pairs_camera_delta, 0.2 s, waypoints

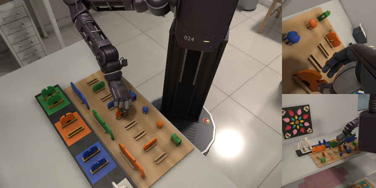R -76 50 830, -17 75 64, 64 58 -51, 17, tips 12 25 105, 20 55 105, 6 54 105, -8 34 55, -18 33 50. Base. Camera 1536, -1 -62 -79

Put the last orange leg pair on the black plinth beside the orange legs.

position x=+0 y=+11 z=+14 rotation rx=+0.0 ry=-0.2 rz=+0.1 grip=-9 thumb thumb_x=+0 thumb_y=+6 thumb_z=+0 index index_x=+0 index_y=-4 index_z=+0 middle middle_x=+0 middle_y=-6 middle_z=+0 ring ring_x=+0 ring_y=-1 ring_z=+0 little little_x=+0 little_y=+0 little_z=+1 | base forward=+0 left=+0 turn_left=+0.0
